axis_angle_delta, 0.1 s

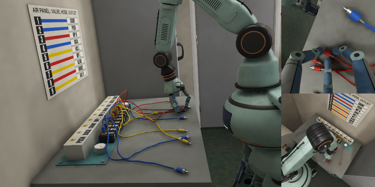R 282 -142 870, -27 0 -96, 96 0 -27, 24, tips 0 -19 146, 17 10 147, -18 10 146. Base. Camera 253 1000 1271, 18 -95 -26, -98 -16 -11

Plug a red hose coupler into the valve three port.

position: -0.4 0.1 -0.4; rotation: 0.75 0.66 0.02 0.1; gripper: 2.4; thumb: 0.0 -0.1 0.1; index: 0.0 0.0 0.0; middle: 0.0 0.0 0.0
